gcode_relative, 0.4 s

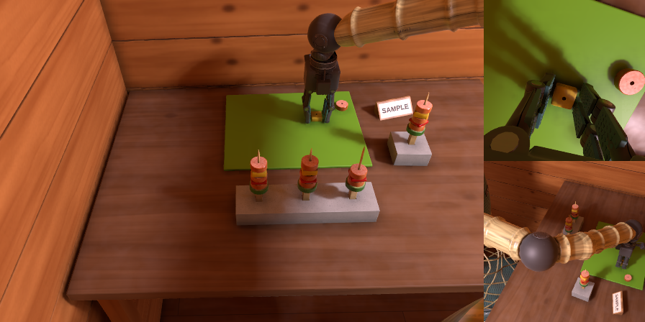R 852 -280 29, 1 0 -100, -37 -93 0, 39. Base. Camera 128 193 725, 66 -23 -72, -36 -93 -4

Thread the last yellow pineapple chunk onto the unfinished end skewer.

G91 G1 X0.0 Y0.1 Z-0.2 A0.0 B0.0 C0.0 S21.6
